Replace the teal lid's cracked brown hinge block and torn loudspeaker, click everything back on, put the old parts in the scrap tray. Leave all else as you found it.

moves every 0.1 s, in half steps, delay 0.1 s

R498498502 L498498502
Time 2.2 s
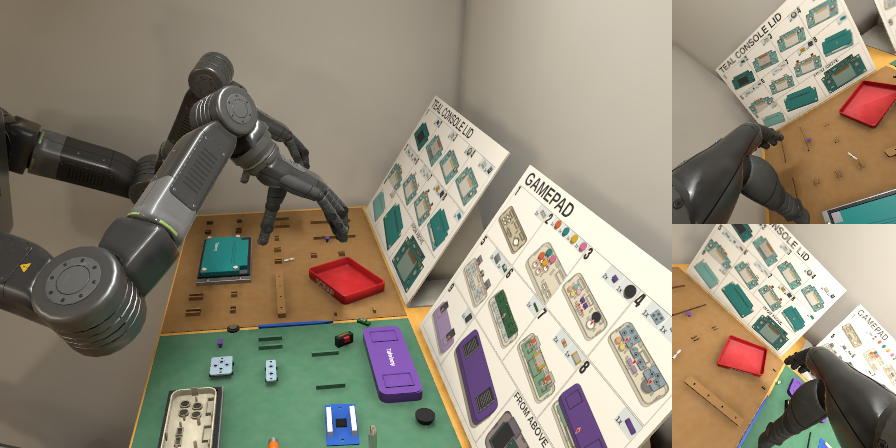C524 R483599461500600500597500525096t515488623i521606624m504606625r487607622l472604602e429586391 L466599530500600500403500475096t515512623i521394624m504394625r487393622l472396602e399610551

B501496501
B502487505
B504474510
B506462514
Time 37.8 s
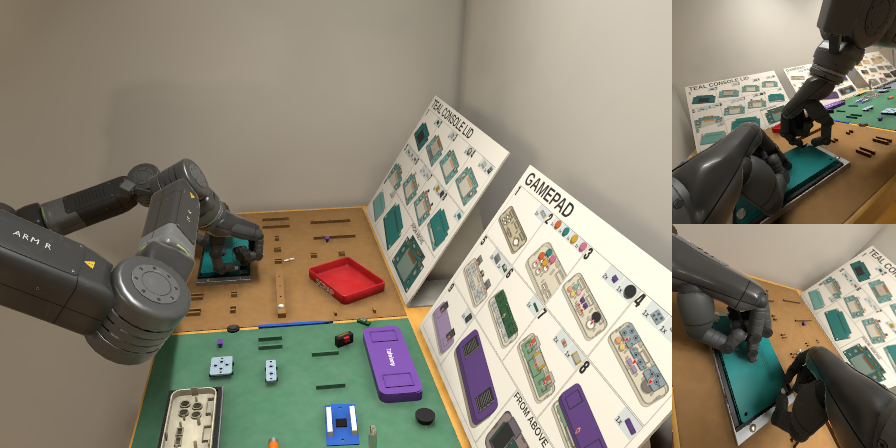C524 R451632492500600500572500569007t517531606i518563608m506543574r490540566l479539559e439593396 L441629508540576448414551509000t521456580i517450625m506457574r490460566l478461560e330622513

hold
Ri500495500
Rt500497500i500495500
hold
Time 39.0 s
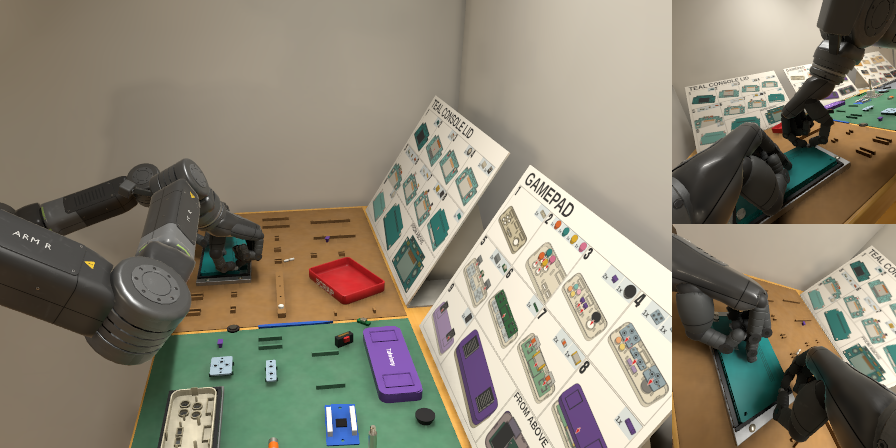C524 R451632492500600500572500569000t518535606i520554608m506543570r490540563l479540556e439593396 L441629508540576448414551509000t521456580i517450625m506457574r490460566l478461560e330622513

R498504499m500500497r500500497l500500498
hold
Ri502491494m500500497r500501497l500501498
R501504498
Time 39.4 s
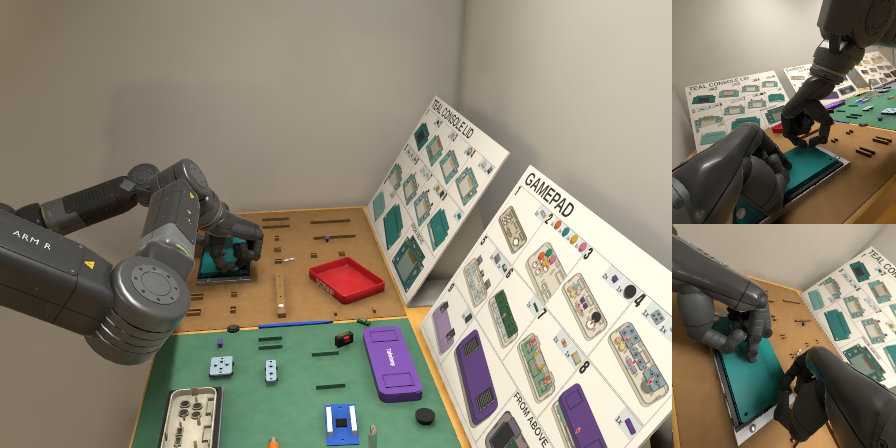C524 R451632492500600500572500569000t517535606i519554608m507543567r491540559l479540553e439593396 L441629508540576448414551509000t521456580i517449625m506457574r490460566l478461560e330622513

hold
R501500498i502490494m500501498r499501498l500501499
hold
R501498498
Rt502509495m500501499r500502499
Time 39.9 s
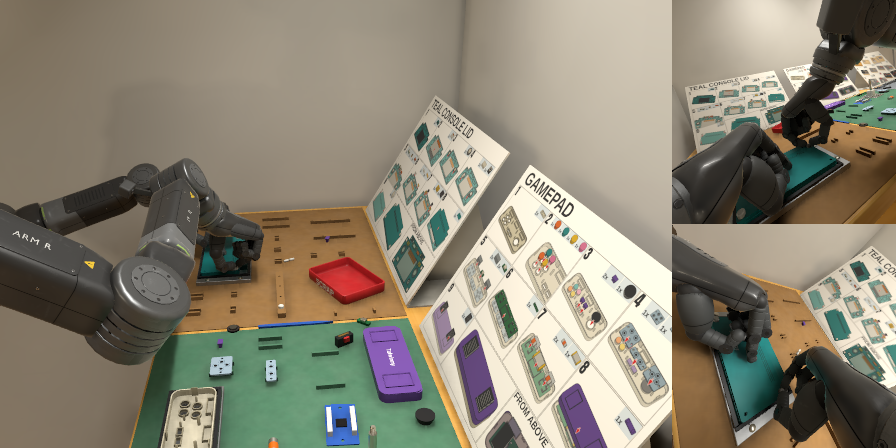C524 R451632492500600500572500569000t517536606i520554609m507544564r490541557l478542551e439593396 L441629508540576448414551509000t521456580i517450625m506457574r490460566l478461560e330622513

R500496500
hold
hold
R500494500
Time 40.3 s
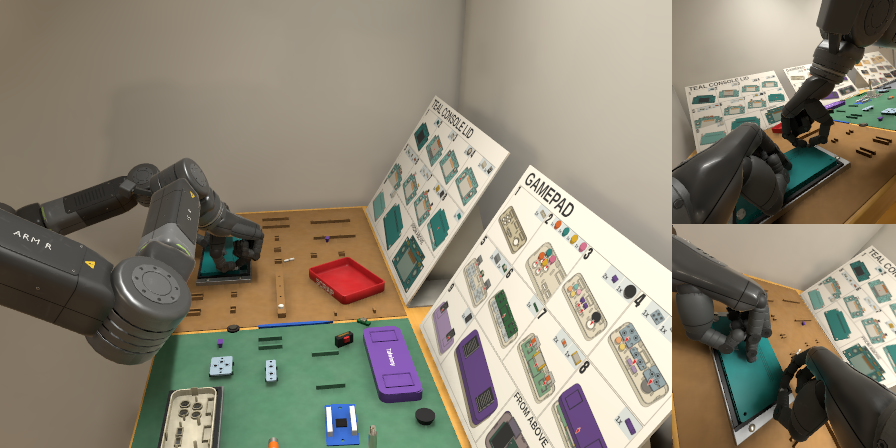C524 R451632492500600500572500569000t517536606i520554609m507545563r490543556l478542551e439593396 L441629508540576448414551509000t521456580i517450625m506457574r490460566l478461560e330622513

hold
R500492500
hold
hold
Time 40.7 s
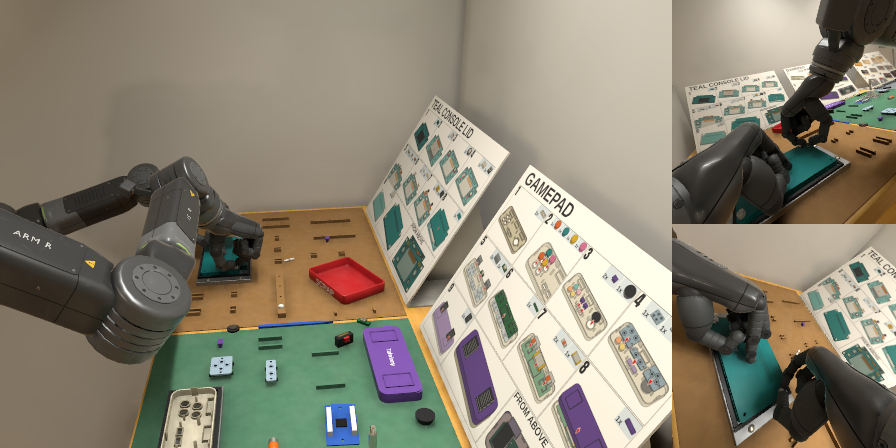C524 R451631492500600500572500569000t517535606i520554609m507545563r490543556l478542551e440593396 L441629508540576448414551509000t521456580i517450625m506457574r490460566l478461560e330622513

R499500497
hold
Rt502508496i500492495
R501496498t502507496i500493495
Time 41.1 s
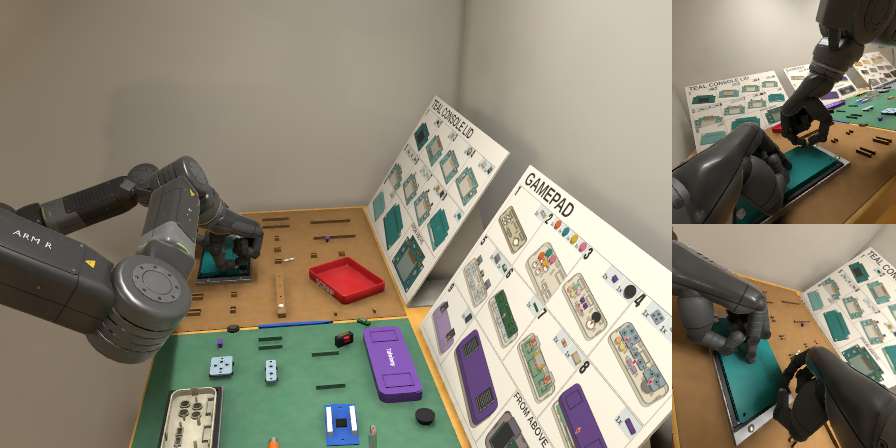C524 R451631492500600500572500569000t518535606i520554609m507545563r490543556l478542551e440593396 L441629508540576448414551509000t521456580i517450625m506457574r490460566l478461560e330622513

R501492498t501506497
R500488500t501506497i501494496
R500484500
R501482498t501505497
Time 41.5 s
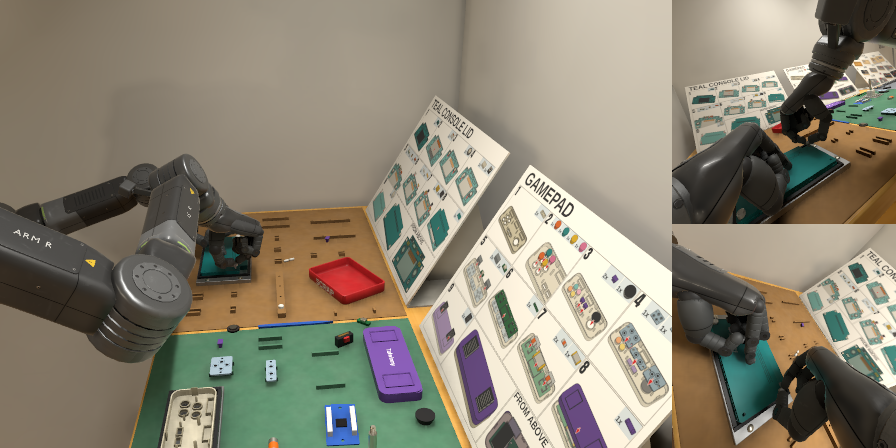C524 R451630492500600500572500569000t518535606i519554609m507545563r490543556l478542551e440592396 L441629508540576448414551509000t521456580i517450625m506457574r490460566l478461560e330622513

R509482489i501495496
R523484477i501495497
R542486459t500505498
R561492442
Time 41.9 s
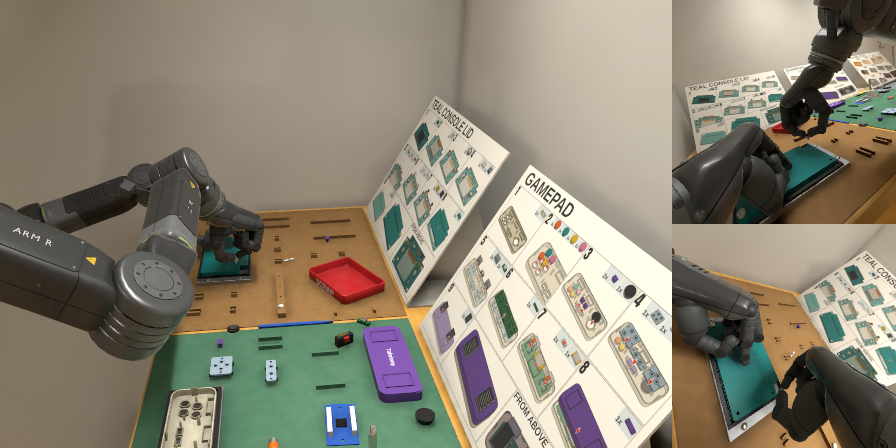C524 R452626490500600500572500569000t519535606i519554608m507545563r490543556l478542551e441591395 L441629508540576448414551509000t521456580i517449625m506457574r490460566l478461560e330622513

R571500430
R572506428e515486431
R564512437
R553516449
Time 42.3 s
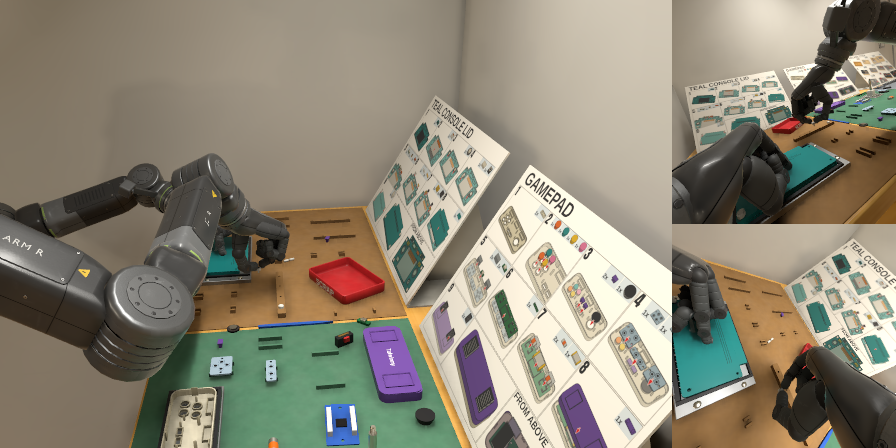C524 R465626478500600500572500569000t519535606i519554608m507545563r490543556l478542551e444589383 L441629508540576448414551509000t521456580i517450625m506457574r490460566l478461560e330622513

R535520466
R519520482
R506516494
R501510498
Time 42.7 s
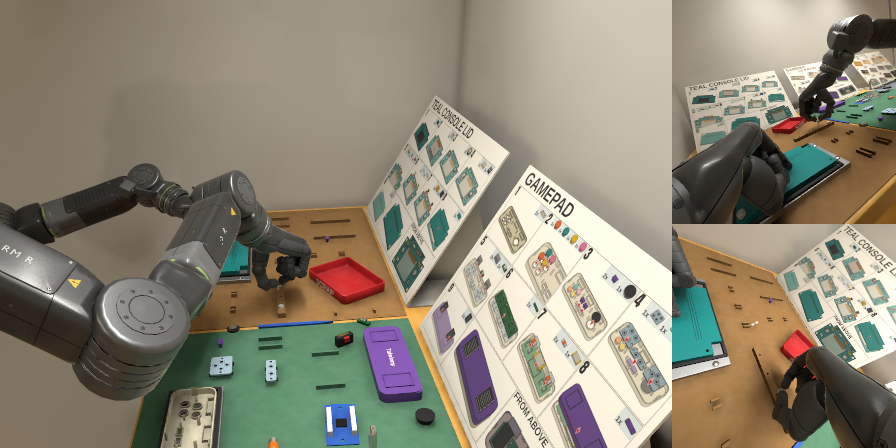C524 R473630471500600500572500569000t519535606i519554608m507545563r490543556l478542551e444589376 L441629508540576448414551509000t521456580i517450625m506457574r490460566l478461560e330622513

hold
hold
hold
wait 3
R501500498
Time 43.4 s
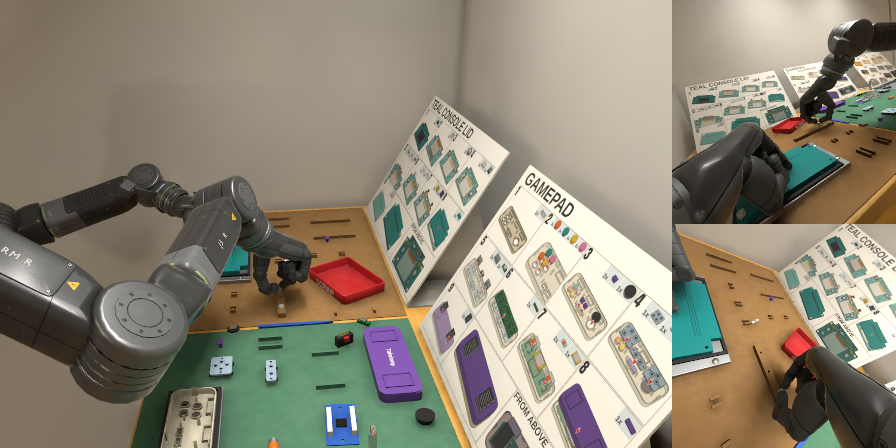C524 R473631471500600500572500569000t518535607i519554608m507545563r490543556l478542551e444589376 L441629508540576448414551509000t521456580i517450625m506457574r490460566l478461560e330622513

R504504498
R504508498
R501510498
R500508500
hold
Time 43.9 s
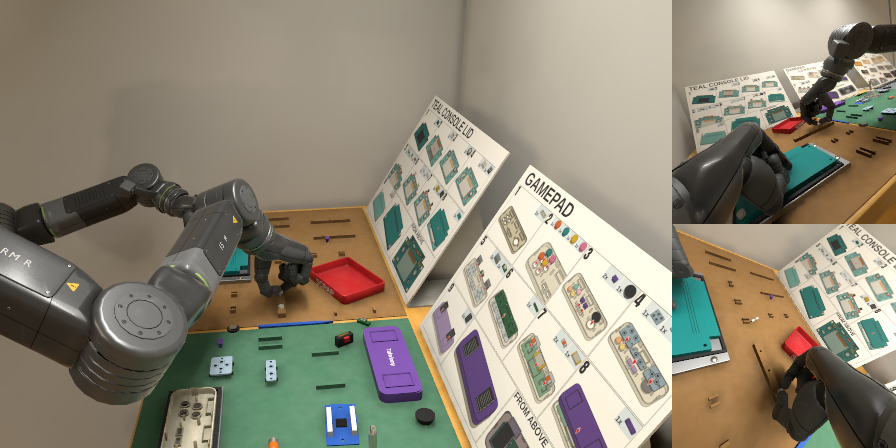C524 R473632471500600500572500569000t518535607i519554608m507545563r490543556l478542551e444590376 L441629508540576448414551509000t521456580i517450625m506457574r490460566l478461560e330622513

hold
hold
R501500498
R501502498t499504498i500496498
Rt500501499i500499499
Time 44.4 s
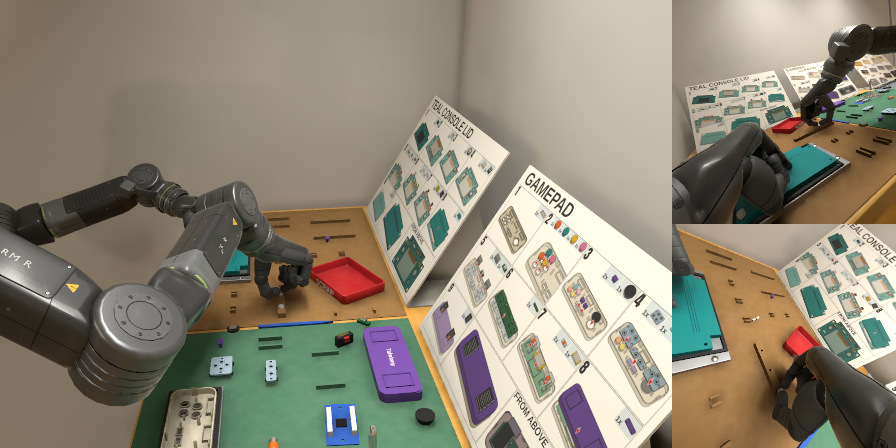C524 R473633471500600500572500569000t518535607i519554608m507545563r490543556l478542551e443590376 L441629508540576448414551509000t521456580i517450625m506457574r490460566l478461560e330622513

Rt500499500i500501500
Rt501498500
Rt501497500i500503500
Rt500494501i499508500m500499504r500499502l500499501
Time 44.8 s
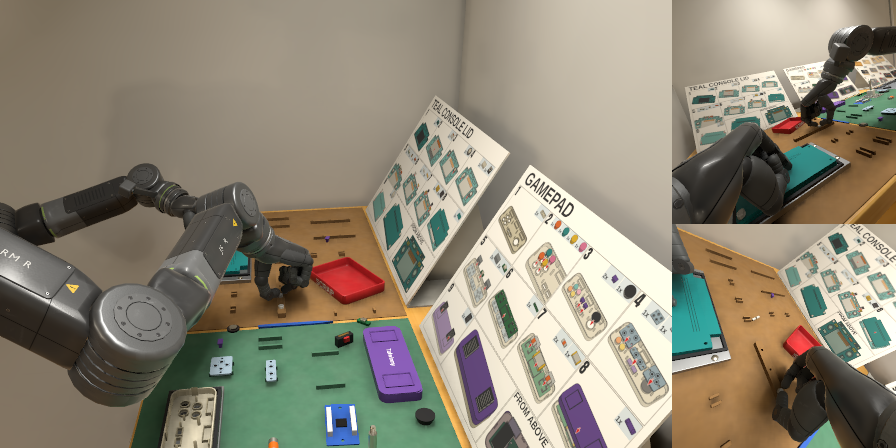C524 R473633471500600500572500569001t518534606i519554608m507545563r490543556l478542551e443590376 L441629508540576448414551509000t521456580i517450625m506457574r490460566l478461560e330622513

Rt499497500m500499506r500498506l500500503 Li499495501
Rt499500500r500499504l500499504
Rm500500506r500497504l501497504
Rm500500505r500498504l501498505
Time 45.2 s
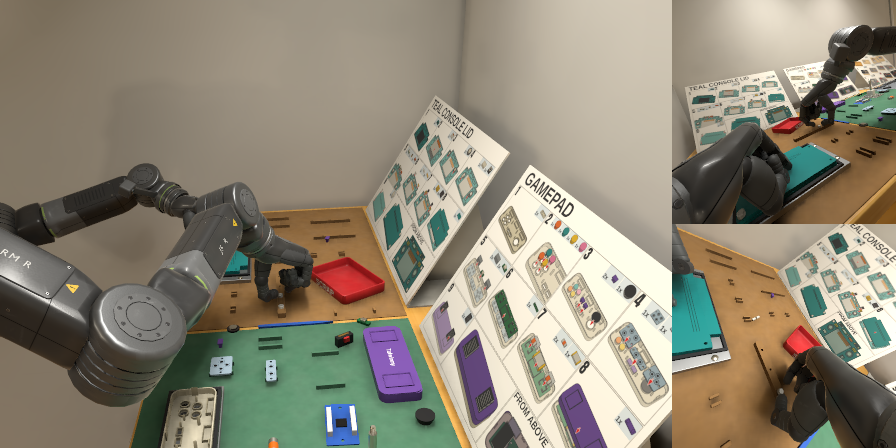C524 R473633471500600500572500569007t518531607i518562608m507544568r490542560l478541555e443590376 L441629508540576448414551509000t521456580i517450625m506457574r490460566l478461560e330622513

Rm500499505
hold
Rr500500502l500500501
Ri500500499l500500501
R500492500r500501501 L501498498
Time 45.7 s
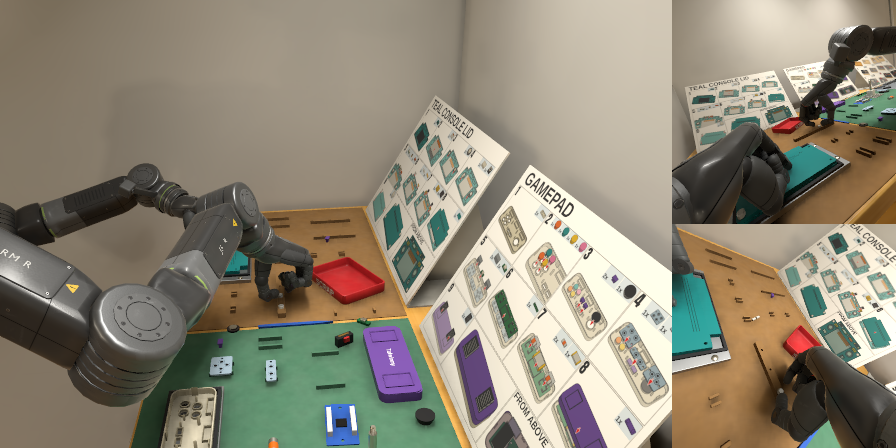C524 R473633471500600500572500569006t518532606i518562608m507543574r490539565l479539559e443590376 L441629508540576448414551509000t521456580i517450625m506457574r490460566l478461560e330622513

R500478500r500501501 L501480498
R500462500 L501458498
R498452499 L498438499i500499500
R499454497 L498438499i500502500
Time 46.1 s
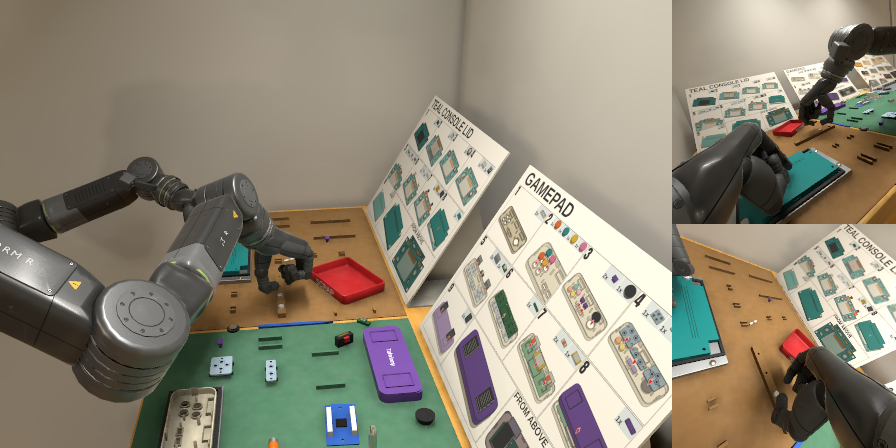C524 R473630471500600500572500569005t518532606i518562608m507543574r490540566l479539560e444589376 L441626508539576448414550509000t521456580i517449625m506457574r490460566l478461560e331621515

R498466499 L498454499i500502499
R499480497 L498472499
R500490500
Li500502500
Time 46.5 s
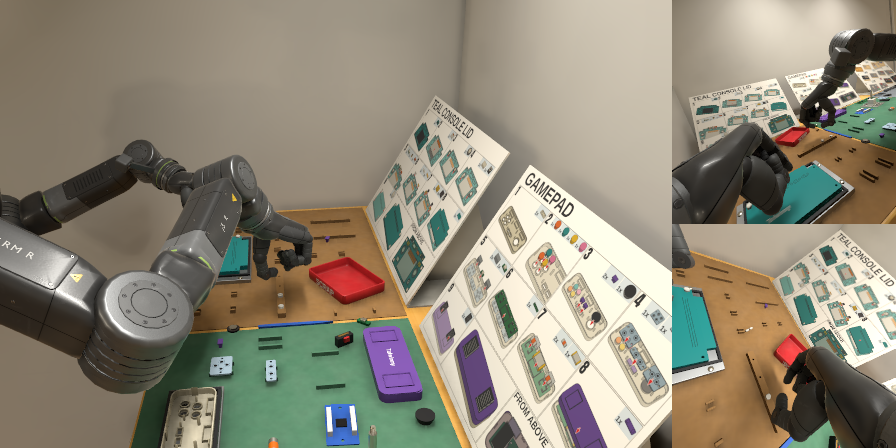C524 R473623471500600500572500569005t518532606i518562607m507543574r490540566l479539560e446587376 L441617508539576448414550509000t521456580i517452624m506457574r490460566l478461560e332620518

hold
hold
Li500499500
L499498497
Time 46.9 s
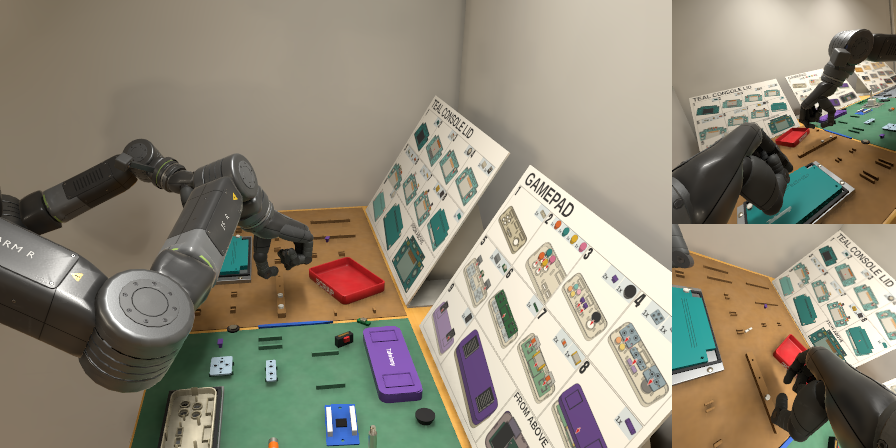C524 R473623471500600500572500569005t518532606i518562607m507543574r490540566l479539560e446586376 L441617508539576448414550509000t521456580i517454624m506457574r490460566l478461560e332620518

R497498498
L502498497
hold
hold
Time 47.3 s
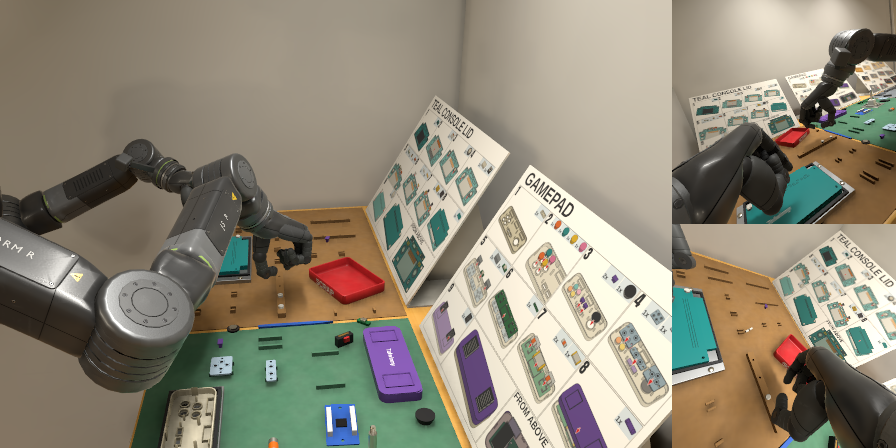C524 R473623471500600500572500569005t518532606i518562608m507543574r490540566l479539560e446587376 L441616508539576448414550509000t521456580i517452624m506457574r490460566l478461560e332620518

L498498499
hold
Li500502500
Lt500500507i499494502
Lt498508529i498475504
Lt496532543i498454502
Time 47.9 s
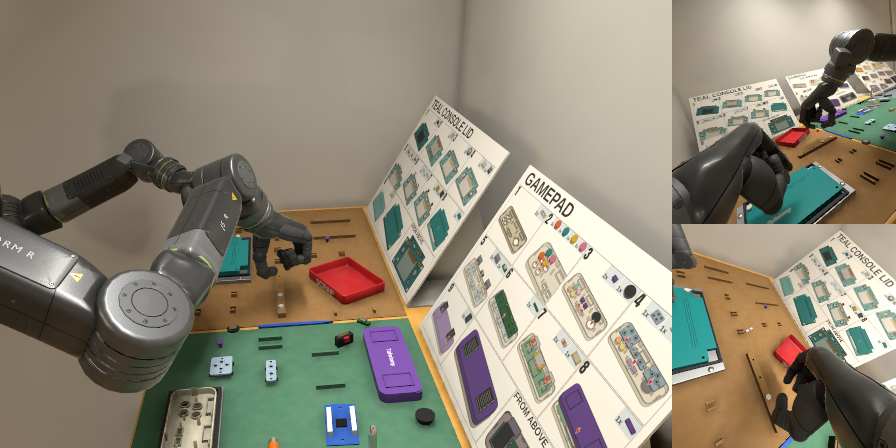C524 R473623471500600500572500569005t518532606i518562607m507543574r490540566l479539560e446587376 L441616508539576448414550509000t521456584i517450625m506457574r490460566l478461560e332620518

Lt495551535i499453499l501500500
Lt496546517i500469497
Lt498529501i500483496
Lt499512498
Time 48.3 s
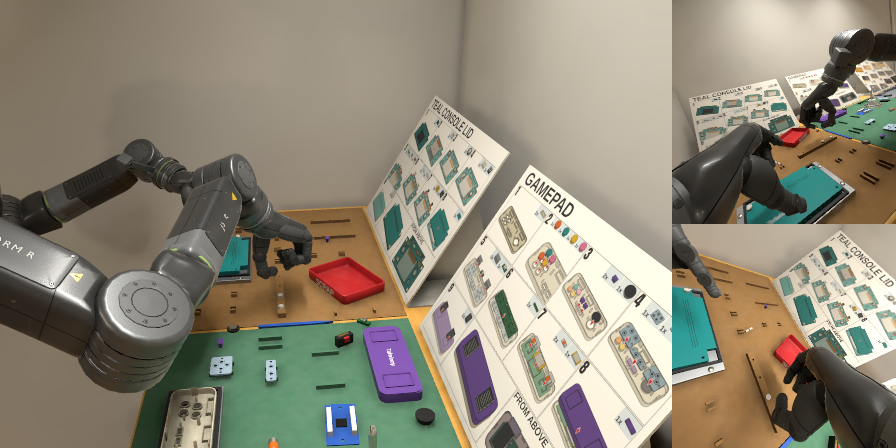C524 R473623471500600500572500569005t518532606i518562607m507543574r490540566l479539560e446587376 L441616508539576448414550509062t515505625i515400626m506457574r490460566l478461560e332620518

hold
hold
Ri500500501
Rt512504502i499506505m499502504r500500501
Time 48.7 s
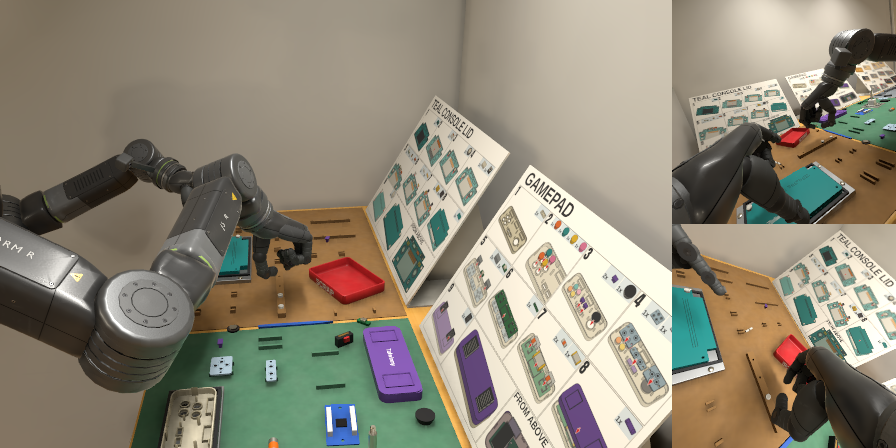C524 R473623471500600500572500569005t518532606i518562608m507543574r490540566l479539560e446587376 L441616508539576448414550509071t515512623i515395624m506457574r490460566l478461560e332620518

Rt534521500i497531511m498511532r499500517l500499506
Rt545539489i504565500m496554552r496527548l497508530
Rt536552475i506567488m497598530r492578547l487542544
Rt509554467i510548479m500599496r493598517l481574526
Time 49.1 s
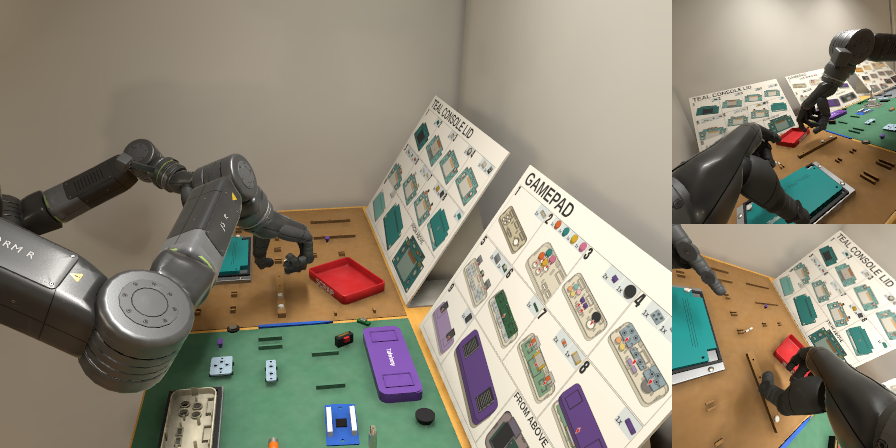C524 R473623471500600500572500569017t558557605i517609618m504569620r489548601l480540578e446587376 L441616508539576448414550509071t515512623i515395624m506457574r490460566l478461560e332620518

Rt494538474i507520485r496576488l482574498
Rt485521486i504504497m502512492l493541487
Rt491504500i499492508m500493506r500511491l499515488
Rt495488509i492462525m499453521r501483511l501497502
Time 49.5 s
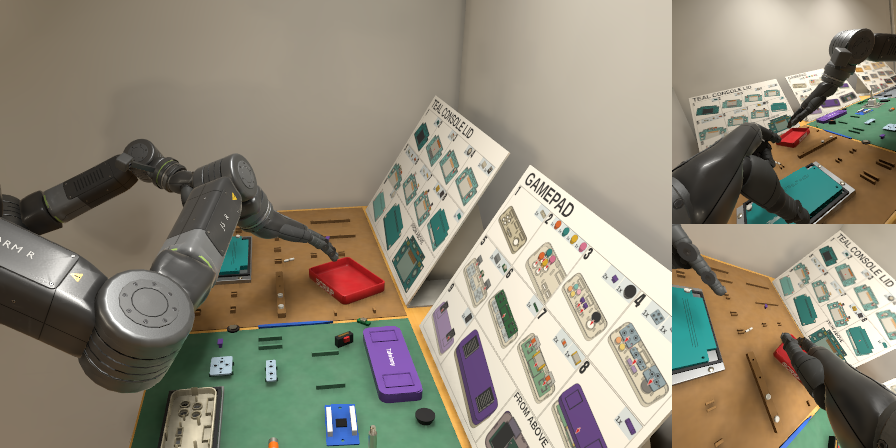C524 R473623471500600500572500569026t558603574i526640600m505648607r483639603l459617591e446587376 L441616508539576448414550509071t515512623i515395624m506457574r490460566l478461560e332620518

Rt492472513i491433527m500412500r504430514l505466514
Rt482459509i495420515m502410468r507403481l514429499
Rt470453497i499438501m502441453r506423455l516429471
Rt475465494i501468496r504467452l509455459
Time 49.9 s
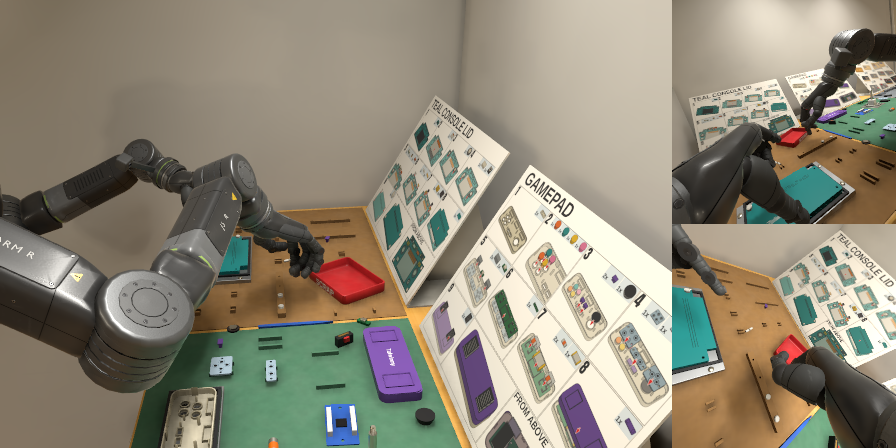C524 R473623471500600500572500569000t542572587i517567628m505552600r488555604l473565600e446587376 L441616508539576448414550509071t515512623i515395624m506457574r490460566l478461560e332620518

Rt484480495i500492498l505488469
Rt493496497i500498499m501499494r500500492
Rt498499499m501500495r500500497l501500495
Rt499499499r500500498l501500498
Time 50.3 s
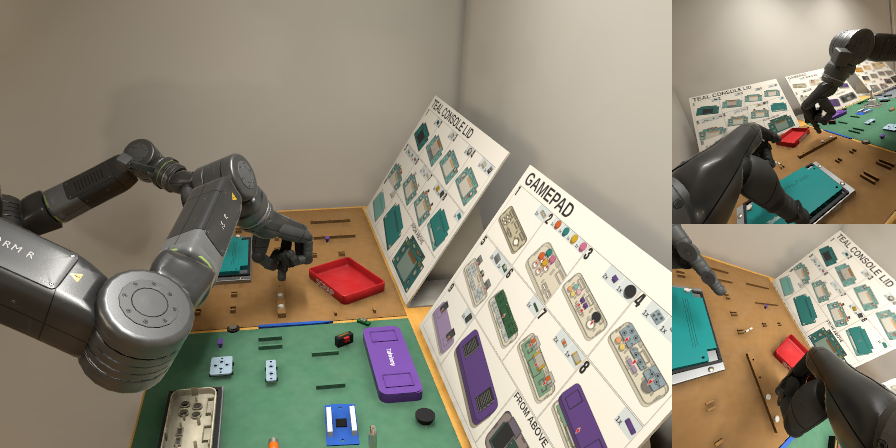C524 R473623471500600500572500569000t522545581i517548624m506543577r490540568l477539561e446587376 L441616508539576448414550509071t515512623i515395624m506457574r490460566l478461560e332620518

Rt499499500i500501501m500500498
R495496504503500499500 L497498501502500501500t500490501i500505501
R487490513508500498500i500502501 L497498505507500504500t500485501i500511501
R471488529516500498500 L492498512512500508500t500485498i500512501
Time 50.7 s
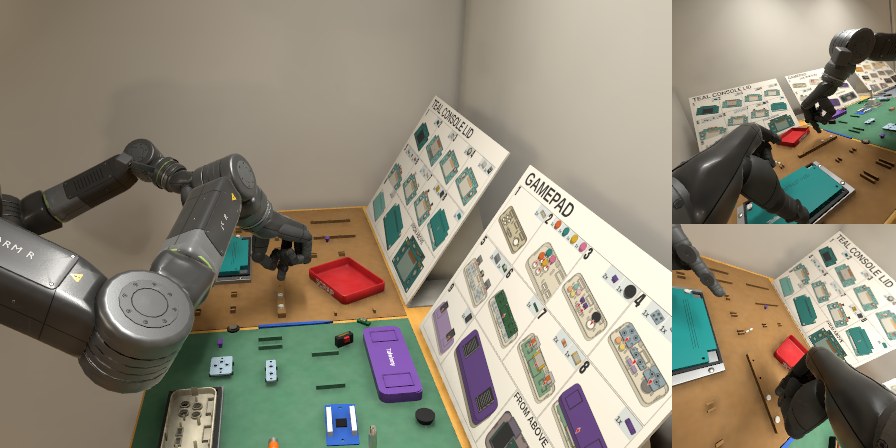C524 R473623471500600501572499569000t521544580i517548624m506543574r490540566l478538560e446587376 L441617508539577449414550509064t515507624i515399625m506457574r490460566l478461560e332620518

R456490548526500498500e486522510 L489496519518502512500t500488493i500509500
R443494563534502496500i500499500e477536516 L486498524525502517500t501488485i500509491
R435496572538502494500e467548521 L485500529528502519500t501490485i500511485
R432500577541502493500e458558527 L485504533529502522500t501490489i501511483
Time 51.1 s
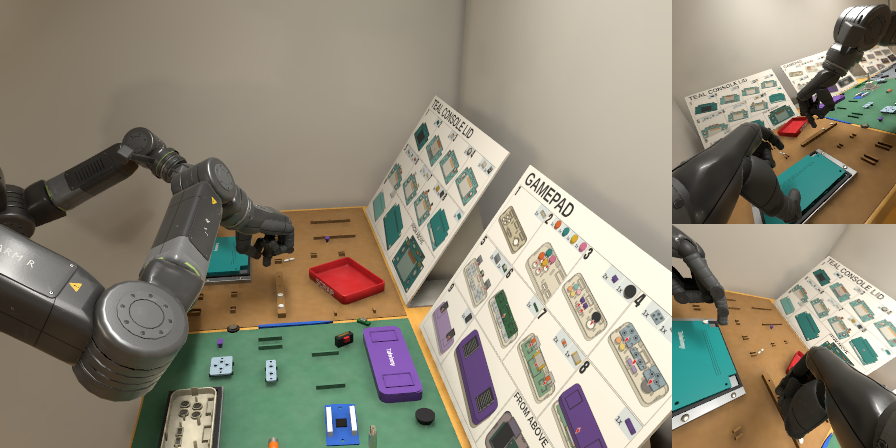C524 R464621482502598518573486567000t521544580i517548625m506543574r490540566l478538560e443591378 L439617512531586459410540516038t516488614i515414622m506457574r490460566l478461560e333617524

R430502579542502495500e448562530 L485506533530502523500t501488495i501510489
R432506577542502495500e440564532 L486510532532502521500i502511496
R433510575541502493500e432564536 L487512527532502521500t501488499i501510499
R438514567538502494500e429560534 L489516524529502522500t500493500i501511500
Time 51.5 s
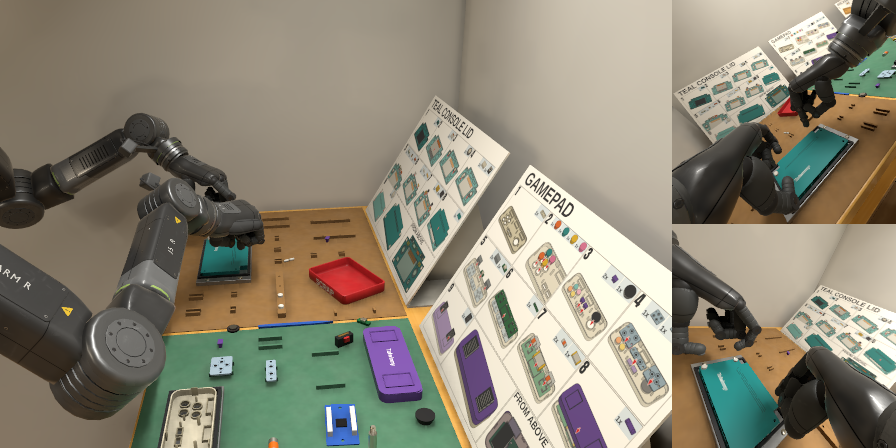C524 R451622499506589545572465560000t521544580i518547624m506543574r490540566l478538560e434602384 L435619520517596478405522524019t517476607i517428608m506457574r490460566l478461560e335611532

R447518558532502495500e428554531 L491520518527502521500t500495500i500505500
R462522542527502496500e437544523 L494522513525502517500i500505500
R479528524517502497500e453530512 L497520505520500513500t500505499
R490530508508502498500 L500516500513500509500t500500498i501508497m500499498r500499498l501499498
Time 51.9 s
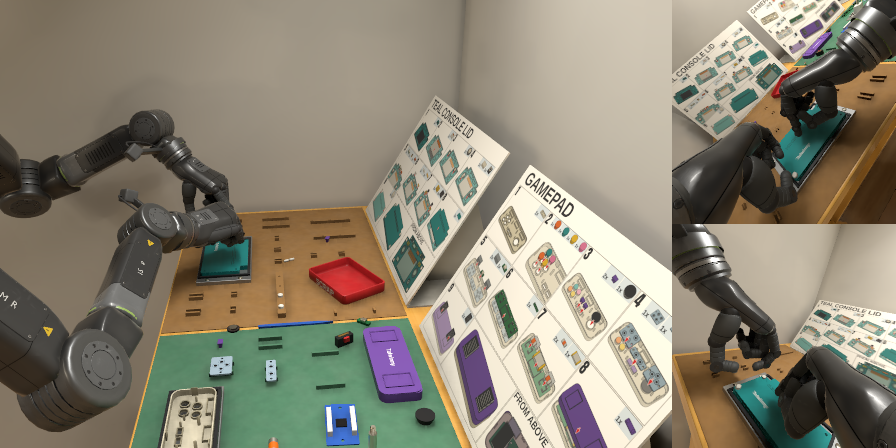C524 R442625510509578561572452550000t521544580i518547624m506543574r490540566l478538560e421613390 L433624524504600495404505527009t517470607i517436608m506457574r490460566l478461560e337607537

R497524501 L499514497508500506500t500499500i500501500m500499500r500499500l501500500
R499516497503500499500 L499510497t501497499i501503498r500500499l500500499
R501514498 L501504498t501492497i501506497m500500498r500500498l500500498
R499514497 Lt500500501i499498501m500500501r500500501l500500501
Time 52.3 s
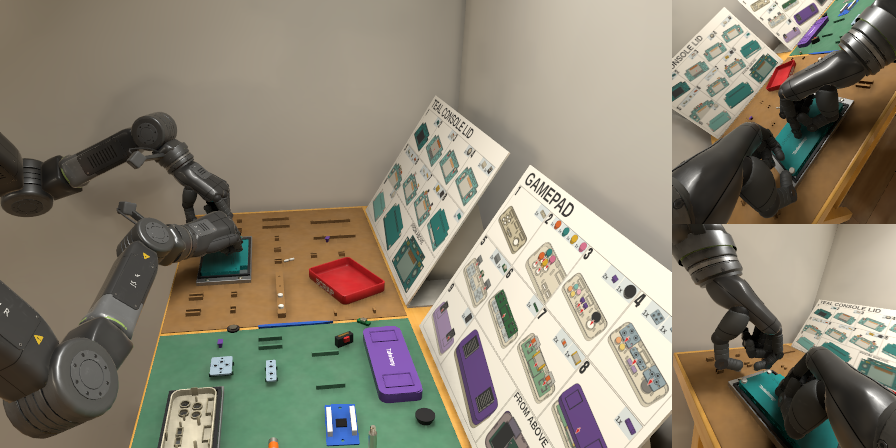C524 R441629511510577564572450549000t521544580i518547624m506543574r490540566l478538560e416615390 L433626525500600500404501527007t517470606i518439607m506456573r490459566l479461559e339607537

R501514498 Li499496502r500500501l500500501
Ri499501500
hold
hold
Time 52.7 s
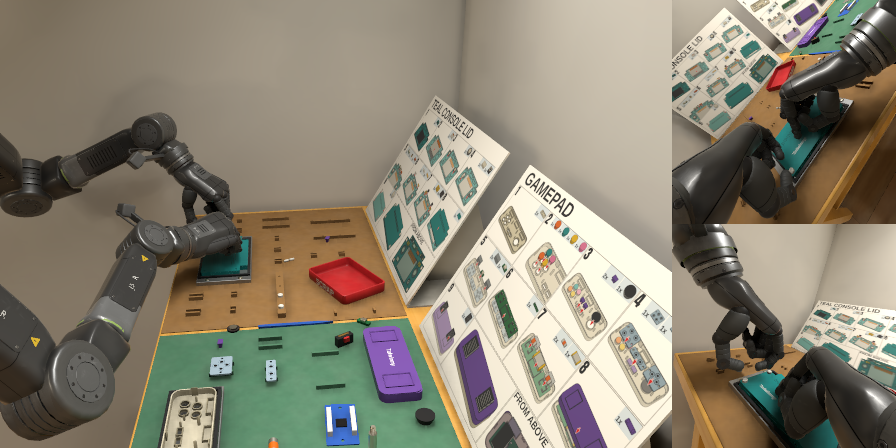C524 R441629511510576565571449548000t521544580i517548624m506543574r490540566l478538560e415616390 L433627524501600500404501527008t517469607i518437608m506456574r490460566l478461560e339607537

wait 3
L503500499
hold
Ri499502501
hold
Ri499503501
Ri500501500
hold
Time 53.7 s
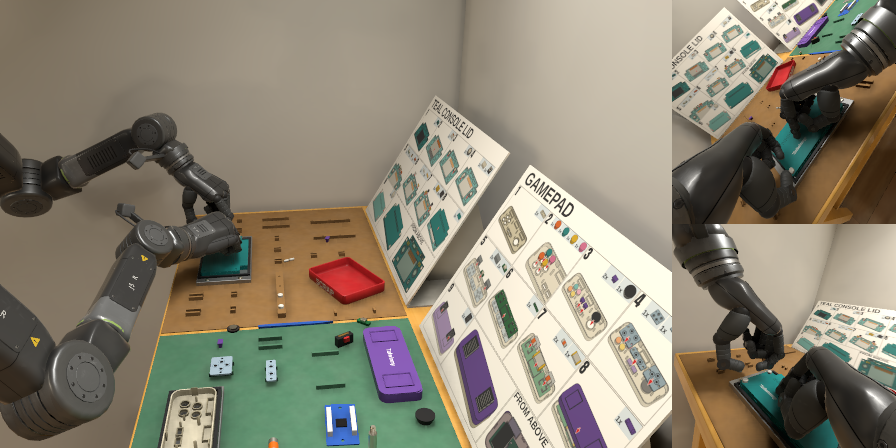C524 R440629511510576565571449548000t521544580i517550625m506543574r490540566l478538560e415616390 L433627524501600500404501527008t517469607i518437608m506456574r490460566l478461560e339607537

R504514498
Ri500499500
hold
Ri500498499
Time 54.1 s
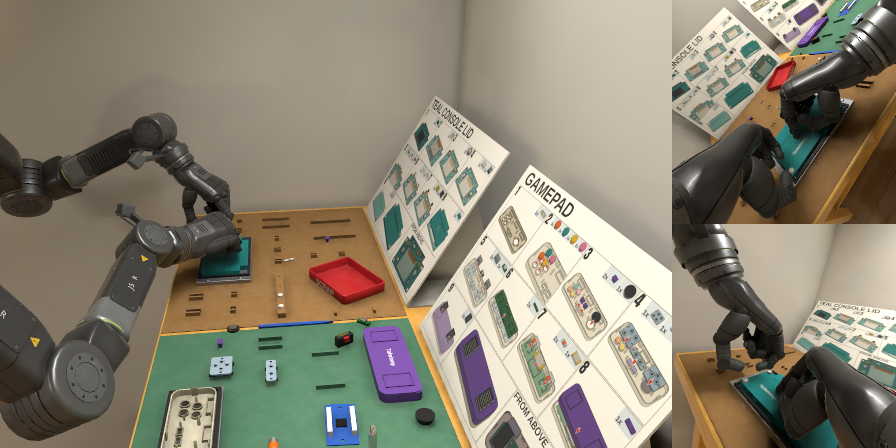C524 R440629511510576565571449548000t521544580i517550625m506543574r490540566l478538560e415616390 L433627524501600500404501527008t517469607i518437608m506456574r490460566l478461560e339607537

hold
Ri500497499
Ri500496499 L502504501
Ri500497499 L502514501
